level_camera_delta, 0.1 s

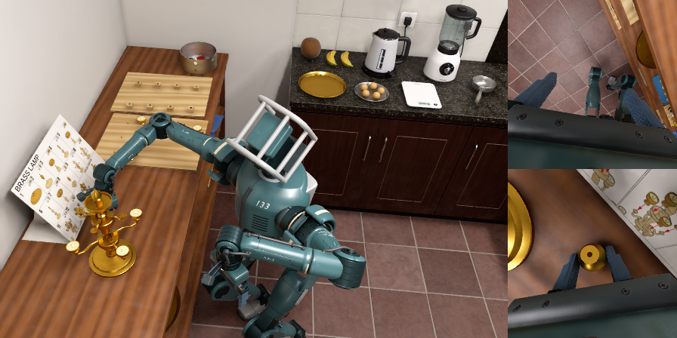R -514 1392 1179, -16 97 -20, -79 0 61, 43. L -20 1143 737, 0 100 0, -63 0 78, 110. Base. Camera 1407, 3 68 73, 100 -4 0

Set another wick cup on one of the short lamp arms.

R500500500500500500463 B500500500
